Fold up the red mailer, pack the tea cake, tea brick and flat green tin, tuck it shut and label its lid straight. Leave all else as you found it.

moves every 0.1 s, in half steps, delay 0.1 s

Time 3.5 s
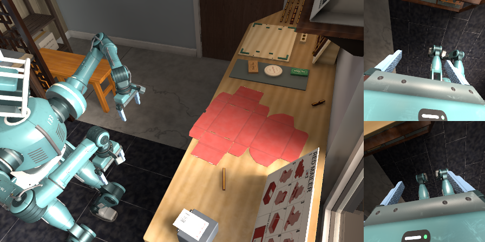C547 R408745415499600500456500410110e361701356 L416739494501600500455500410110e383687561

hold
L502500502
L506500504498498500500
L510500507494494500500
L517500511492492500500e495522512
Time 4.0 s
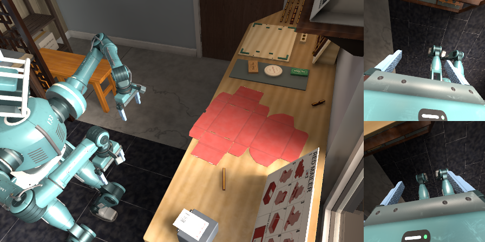C547 R408745415500600500456500410110e361701356 L417739494501600499456500410110e383688562

L523502513490488501500e493524514
L529506516488486501500e495534514
R500500500 L533510518486486501500
L537514518484486503500
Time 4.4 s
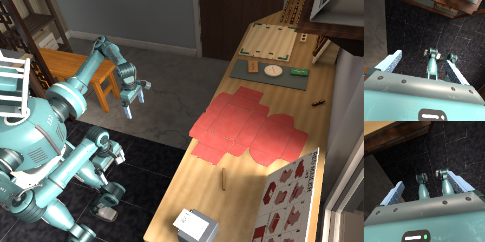C547 R408745415500600500456500410110e361700356 L422740498501600491464492407110e382694565

L541518514484486503500
L543526510484486505500e510558505
L542530502484488507500e520566499
L544536493484492509500e527576490
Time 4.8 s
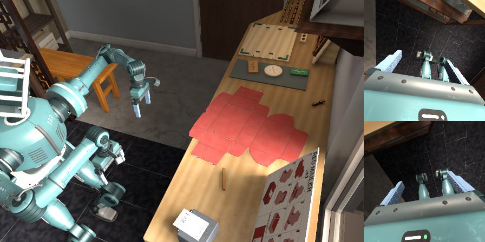C547 R407745415500600500456500410110e361701356 L431744500499598479474479406110e383706567

L543540481486496509500e539572482
L542540469490498509500e543562473
L544538457492502506500e550556461
L541536448496506506500e555546453
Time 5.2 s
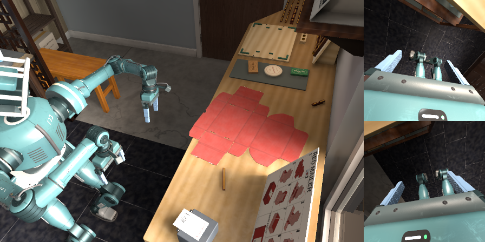C547 R407745415500600500456500410110e361700356 L440752496493595470479469407110e391721563

L539534440500510506500e559534444
L536524434504512502500e561520438
L534518432508512500500e558510435
L532510432510514497500e556500431
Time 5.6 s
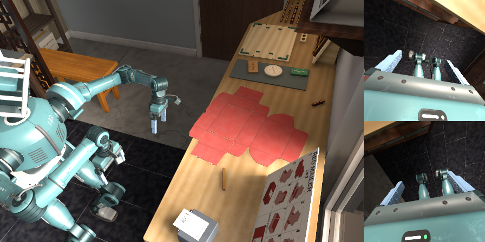C547 R408745415500600500456500410110e361700357 L448758483488595471473469409110e403729552

L530502436514514495500e552486431
L529496440516512491500e544476437
L527490448517510489500e539470440
L525486454517510489500e533470442
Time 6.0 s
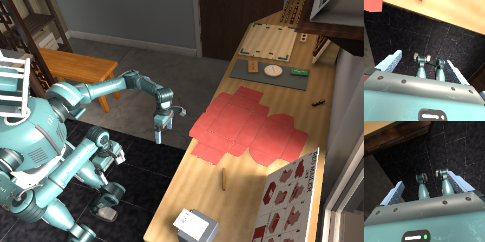C547 R408745415499600500456499410110e361700357 L454759470489598482464480409110e414727537

L524482461517510489500e527468446
L522482469515508489500e520466457
L519482477513506489500e514472465
L513484483510504491500e510476473
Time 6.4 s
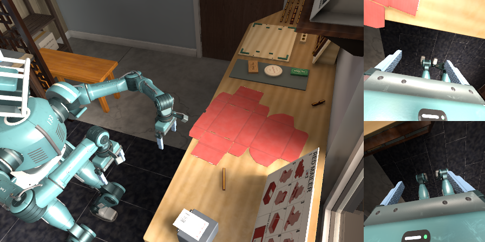C547 R408745415500600500456500410110e361700357 L459755462496600495457494410110e420720526

L509488489508502494500e509484481
L506492492e503490486
L504496498502500498500e502494494
hold
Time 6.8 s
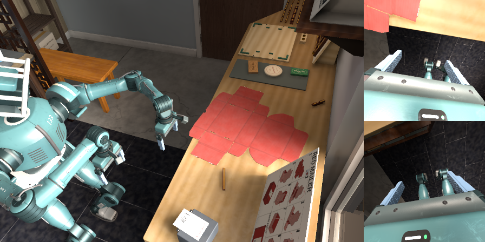C547 R408745415499600500456500410110e361700357 L461753460500600500455500411110e422716522

L500500500
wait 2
R500500502
R498502504504504502500
R495502510510506503500
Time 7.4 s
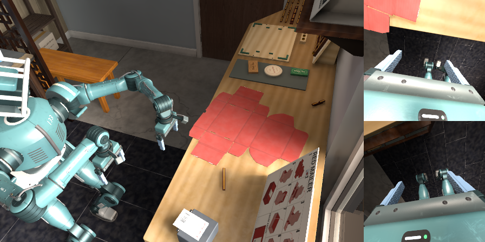C547 R408745415500600500456500410110e361700357 L461753460500600500455500411110e422716521

R493504516514510505500e498504494
R489504525519514509500e496504492
R488502531525520511500e495508490
R486500535529524514500e493512486
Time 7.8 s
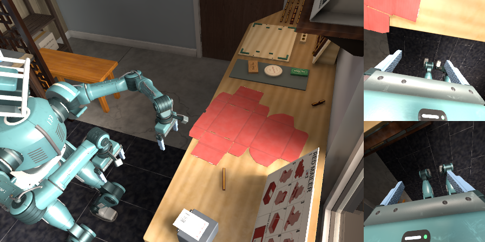C547 R406745418496599509449506414110e361701355 L461753460500600500455500411110e422716521

R486496539533528518500e493512486
R485490547537534522500e493518484
R487482551542538528500e491518482
R489472551546542533500e489518481
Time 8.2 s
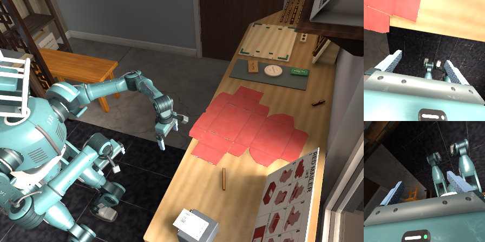C547 R403745427488593534431517429110e360704353 L461753460500600500455500411110e422716521

R493462550548546537500e487518479
R499450550551550545500e487524479
R509440544553552551500e487528479
R520430533556556559500e483530475
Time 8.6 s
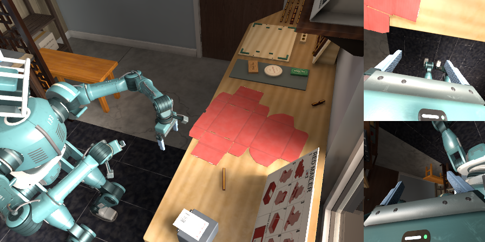C547 R401737437482572567408513462110e357708349 L461753460500600500455500411110e422716521

R533422520556558567500e481526475
R546418505558558575500e479528475
R563416488563558582500e478530473
R576420466565558590500e474532473
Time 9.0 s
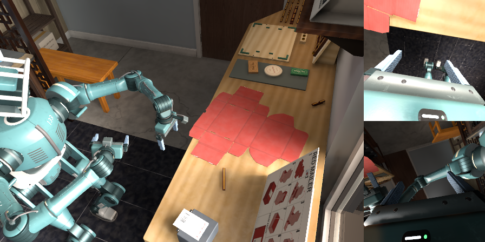C547 R408721442492532594404473501110e354713344 L461753460500600500455500411110e422716521

R589428443570556596500e472532474
R598446422572552600500e473532476
R606466400576548604500e473532478
R607490380580546608500e471532478
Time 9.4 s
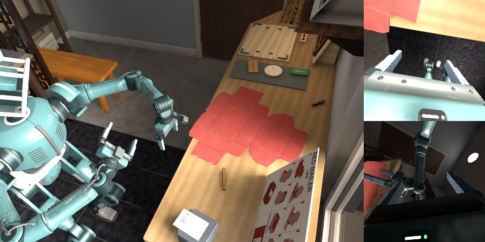C547 R426707432526490596447415505110e348719339 L461753460500600500455500411110e422716522

R606518364584546609500e469528478
R598546356586546609500
R586570361586546607500
R565584380578544598500
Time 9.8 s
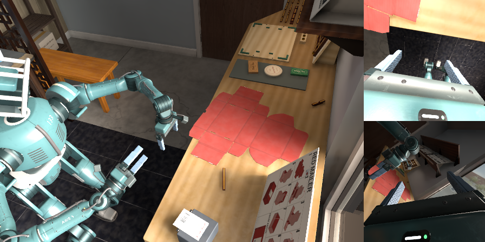C547 R448709405570478568515411456110e342725334 L461753460500600500455500411110e422716521

R545584405563542584500
R526582422551540577500e492512496
R506576432540538572500e492510496
R490570426534536568500e488502493
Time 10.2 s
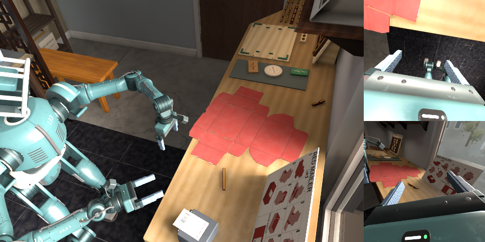C547 R458726383592506538537462415110e339728332 L461753460500600500455500411110e422716521

R475558417530536560500e483496489
R458548404525538557500e475492483
R444538399523536555500e471490482
R434530406519532553500e469486482
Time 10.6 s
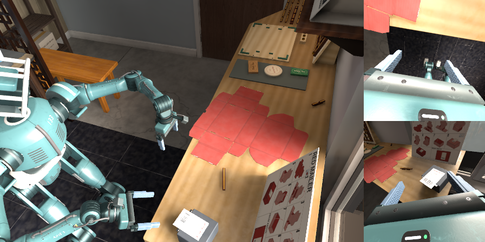C547 R453739366589542519521498402110e335728330 L461753460500600500455500411110e422716521

R425530416517528551500e471486484
R420530427513526551500e477486487
R416532437511526551500
R417532447507524550500
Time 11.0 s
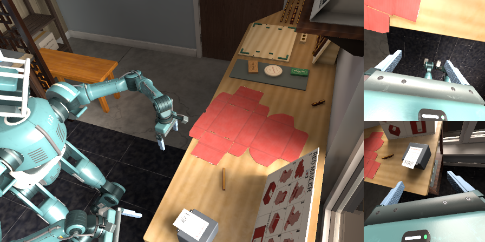C547 R438746348570571509497515401110e329725326 L461753460500600500455500411110e422716521

R417530453505520548500
R422524460505518546500
R424520464503518544500
R426514470500516542500e494476496
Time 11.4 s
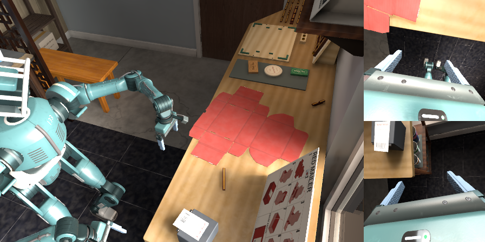C547 R421752338543590504477515404110e325722324 L461753460500600500455500411110e422716521

R430508474500514538500
R437502478500514532500
R445500481500512528500
R453498485499510524500
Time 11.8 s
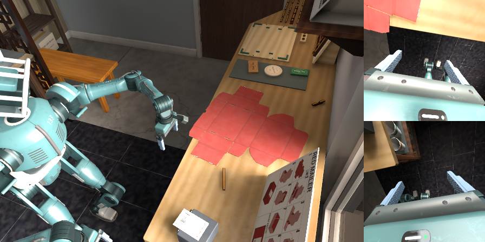C547 R406753333518598501463507407110e324718324 L461753460500600500455500411110e422716521

R461496488501508520500
R469498492501506516500
R478498493501504512500
R486498495498502508500
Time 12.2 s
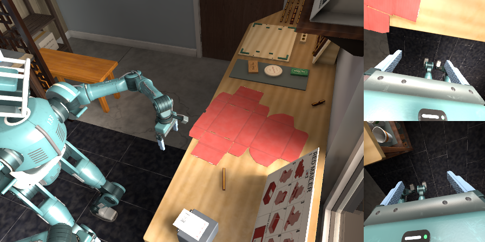C547 R398753330504600500457502410110e323717323 L461753460500600500455500411110e422716521

hold
hold
hold
hold
B501502500
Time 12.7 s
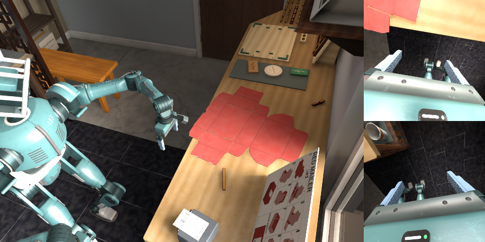C547 R396753329500600500456500410110e323716323 L461753460500600500455500411110e422716521

B501505500
B501507499
B502509499
B503511499
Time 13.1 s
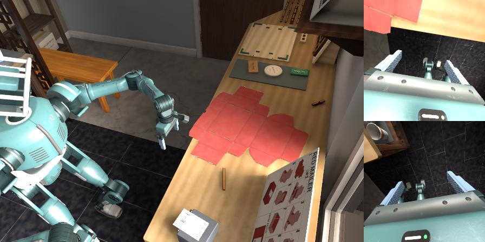C547 R397753331500600500456500410110e324716325 L462753461500600500455500411110e423716523

B503513499
B503515499
B504517499
B505519498
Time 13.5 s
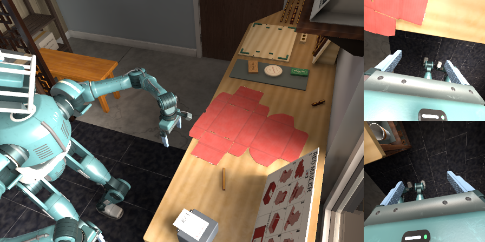C547 R400753334500600500455500410110e327716329 L466753465500600500455500411110e427716526

B505521498
B505522498
B506524498
B506526498
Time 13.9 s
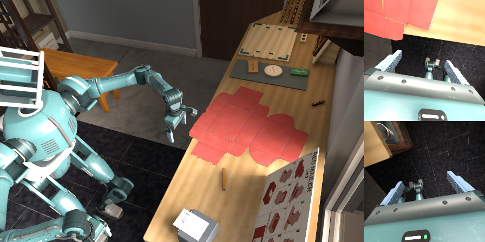C547 R405753341500600500455500411110e332716336 L471753471500600500455500411110e433716533

B507529497
B507530497
B507531497
B507532498
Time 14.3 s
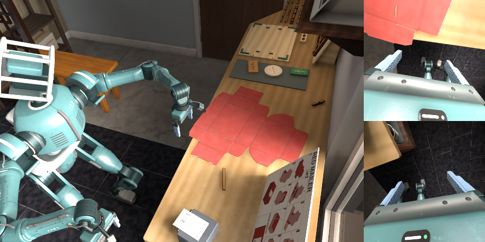C547 R412753349500600500454500411110e339716344 L479753479500600500454500411110e441716541

B508534497
B509536497
B509537497
B509537497
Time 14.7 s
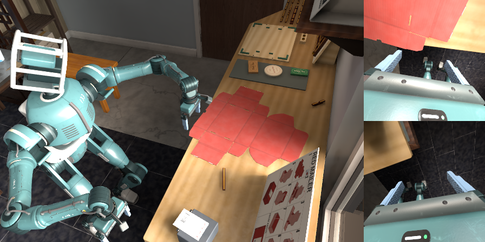C547 R420753359500600500454500411110e347716355 L489753488500600500453500412110e451716551

B509538497
B509539496
B509539496
B509540497
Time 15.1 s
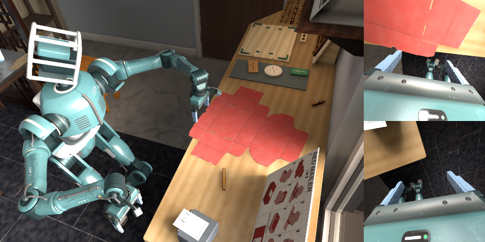C547 R430753371500600500453500412110e357716368 L500753499500600500452500412110e463716562

B510541497
B510542496
B510542496
B510542497
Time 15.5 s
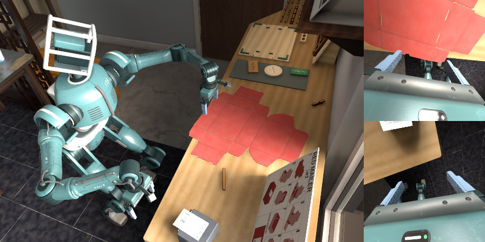C547 R440753383500600500452500412110e367716381 L511753511500600500451500413110e475716574

B510542497
B510542496
B510543496
B510542496
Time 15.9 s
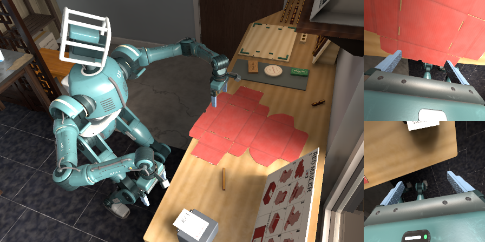C547 R451753396500600500451500413110e378716394 L524753523500600500450500413110e488716586

B510541497
B510541496
B509541497
B509540496
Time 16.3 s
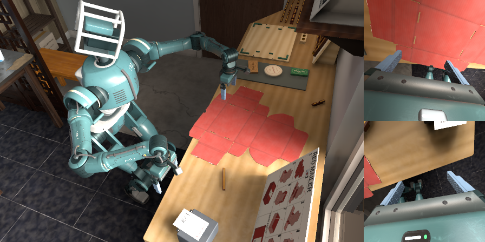C547 R462753408500600500450500413110e389716407 L536753534500600500450500414110e501716598

B509539497
B509538497
B509537497
B509536497
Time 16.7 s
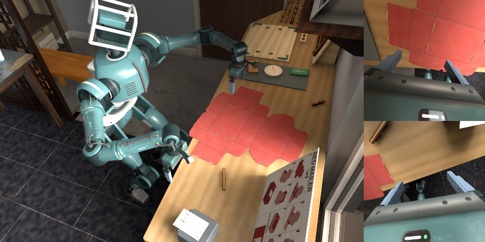C547 R473753420500600500449500414110e400716419 L547753545500600500449500414110e513716609

B509535497
B508534497
B507533497
B507531497
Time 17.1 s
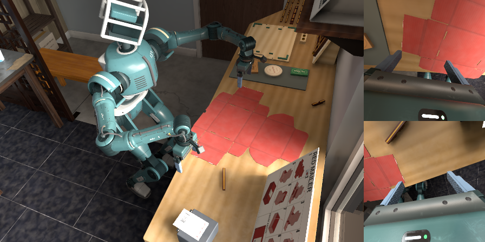C547 R482753430500600500448500414110e409716430 L558753555500600500448500415110e524716619

B507530497
B507528498
B506527498
B506525498
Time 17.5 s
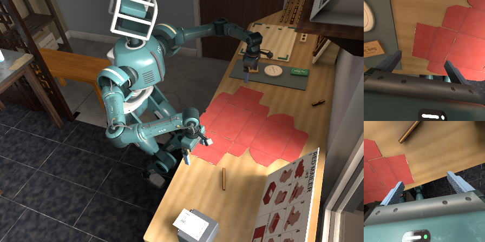C547 R490753439500600500448500415110e417716439 L567753563500600500447500415110e534716627

B506522498
B505521498
B504519498
B504517498
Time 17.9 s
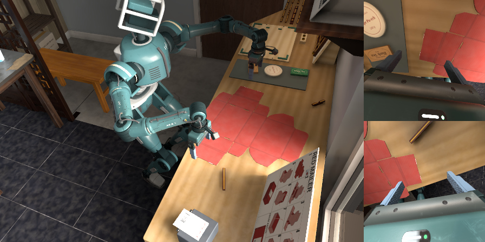C547 R497753445500600500447500415110e424716446 L574753569500600500447500415110e541716634

B504515499
B503513499
B502511499
B502508499
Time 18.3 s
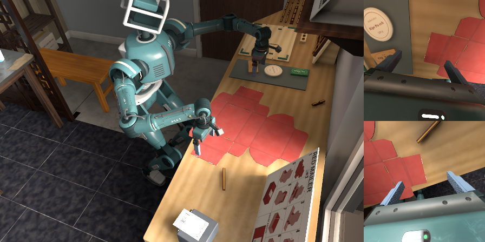C547 R501753450500600500447500415110e428716451 L579753573500600500446500416110e546716638

B502506500
B501505500
hold
hold
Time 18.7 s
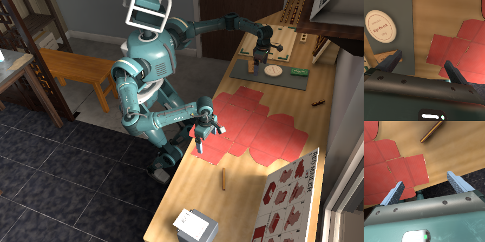C547 R503753452500600500447500415110e430716453 L581753575500600500446500416110e549716640

hold
hold
hold
R496514500 L496512500500500500460
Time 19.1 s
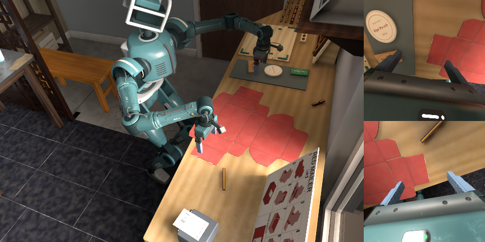C547 R503753452500600500447500415110e430716453 L581753575500600500446500416110e549716640

R490528499500500500460 L490526499500500500460
R484540499500500500460 L486538499500500500460
R482544499500500500460 L484542499500500500460
R482550497500500500460 L484546499500500500460
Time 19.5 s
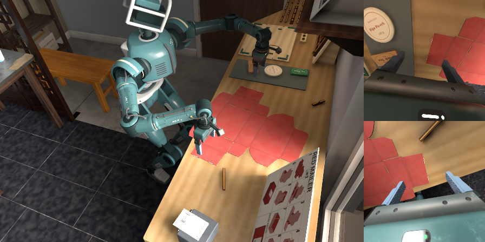C547 R501757452500600500447500415100e427718453 L579757575500600500446500416092e548718641

R482552495500500500460 L482550499500500500460
R482554497502500500460 L482552499500500500460
R484552497502500500460 L484550499500500500460
R490550499500500500460 L490546499500500500460
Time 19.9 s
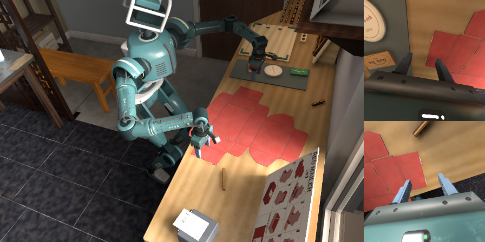C547 R497768451500600500447500415064e422723452 L576767574500600500446500416056e548723643

R494544498500500500460 L494540498500500500460
R496538498500500500460 L496534500500500500463
R498530498500500500463 L498528500
R500518500 L500516500
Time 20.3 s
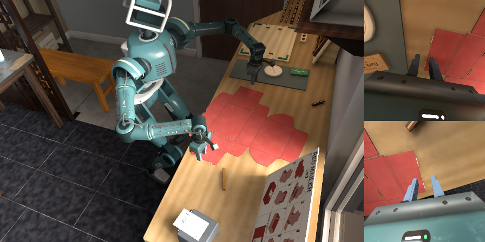C547 R495778451500600500447500415028e420726452 L574776574500600500446500416020e547726644

L500506500
hold
hold
R498516502 L500516500
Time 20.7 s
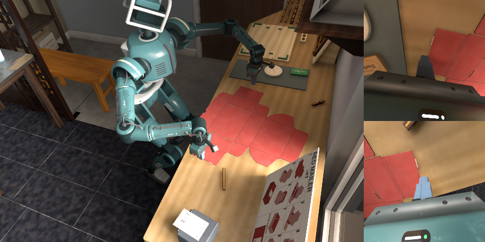C547 R495780451500600500447500415000e420727452 L574778574500600500446500416000e547727644

R496530504500502500500 L500532500
R496534502 L500536500e500506498
R500524500e500502500 L500526498
R500518500 L498518500
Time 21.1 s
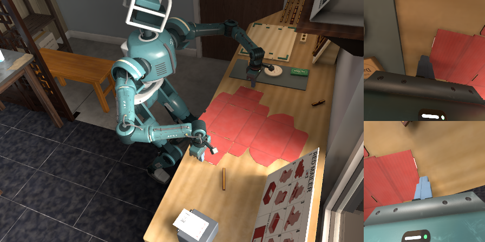C547 R495785451500600500446500416000e420729453 L574783574500600500446500416000e547728644

R500514502 L498514500
R502510504 L498508498
R504506506 L498504494
R507506510 L496502492
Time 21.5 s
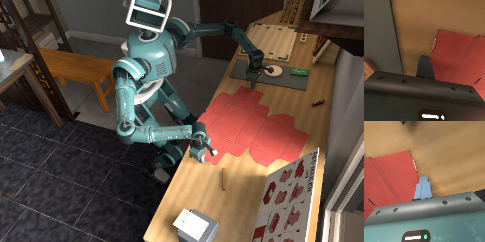C547 R495787451500600500446500416000e420729453 L574786574500600500446500416000e547729644

R507506512 L495502490
L496502492
hold
hold
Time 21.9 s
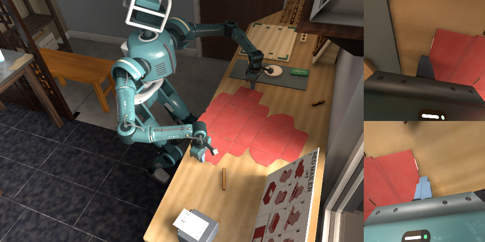C547 R495787452500600499446499416000e420729453 L573786573501600500446501416000e547729643

R504496508 L496496494
R507486510 L495486490
R509474512 L493474488
R509466514 L491466486
R515462517 L493462482
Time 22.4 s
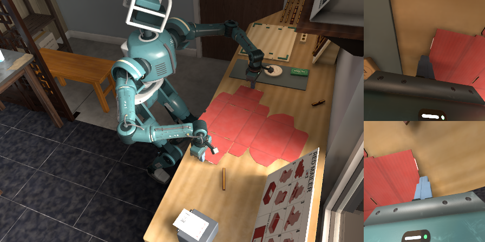C547 R496785452499600499446499416000e421728453 L573784573501600501447502415000e547729643

R521460521 L495460478
R527462524 L496462474
R532464528 L494464468
R534468532 L490468465
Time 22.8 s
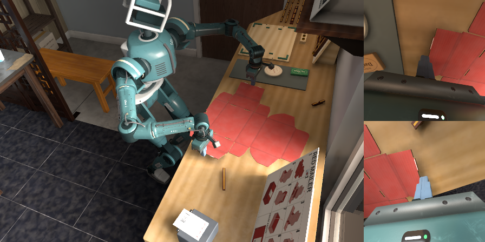C547 R498777454499600499445499416000e424726453 L573776571501600501447502415000e548726640

R536474536504498498500 L488472461496502502500
R538482540510498493500 L488480459490502507500
R542488542517498487500 L485486455483500511500
R540496542521500487500e510502503 L483494453479500515500
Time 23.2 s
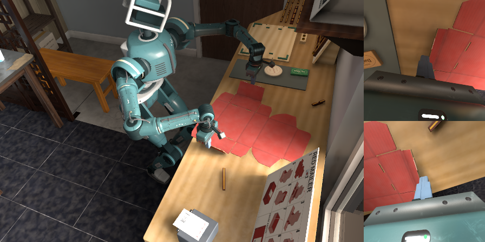C547 R504770461501600501446502416000e430724454 L571769564499600499446498416000e549724635

R538498542521500487500 L481496453477500515500
R536504542521500485500 L479504455479500513500
R528508536519500487500 L480508463481500511500
R502500504508500496500 L500502496492500504500
